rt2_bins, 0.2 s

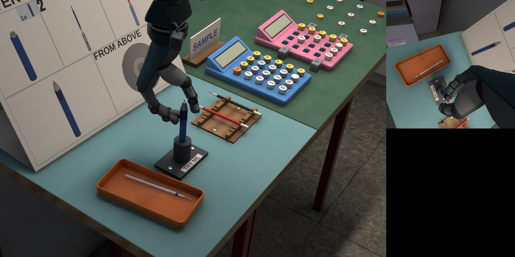R 554 108 117, -53 -28 -80, 71 37 -60, 26, tips 16 26 124, 21 68 126, 4 67 125. Camera 70 752 735, 45 -63 -63, -79 -61 5

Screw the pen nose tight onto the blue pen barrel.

0 128 129 128 128 128 213 184 128 128 128 128 128 128 128 128 128
